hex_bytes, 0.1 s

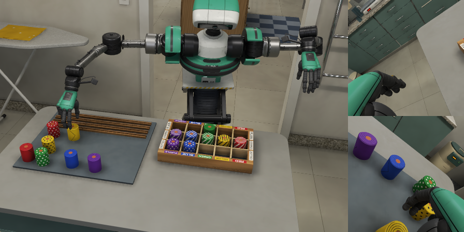R -432 951 1380, 1 100 1, -24 1 -97, 70, tips 15 4 124, 23 90 126, 6 89 125, -10 40 66, -22 39 60. L 576 764 1430, 0 100 0, 0 0 100, 96, tips 15 12 123, 21 -106 124, 4 -106 125, -13 -107 122, -28 -104 102. Base. Camera 1057, 1 55 83, 100 -2 0

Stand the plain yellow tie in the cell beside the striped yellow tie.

7F380780C7EE803814447800800800800800800800800800800800800800800800800800800800800800000800800800800800800800800800800800800800800800800800800
